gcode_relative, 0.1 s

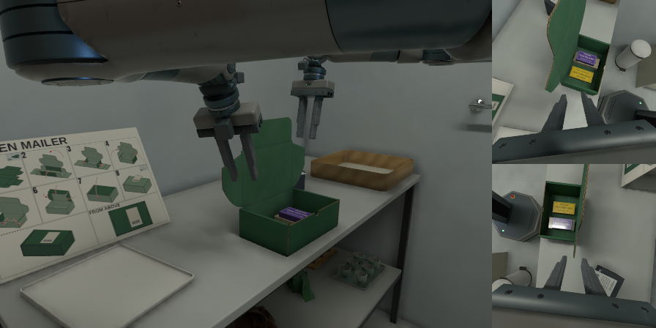R 749 -203 1000, -5 19 -98, 99 12 -3, 36. L 626 145 957, 14 -41 -90, -82 -56 13, 36. Base. Camera 55 605 1161, 75 -61 -24, -63 -78 1

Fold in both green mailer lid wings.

T2 G91 G1 X10.1 Y5.9 Z2.9 A-0.8 B-1.2 C-3.9 S36.1
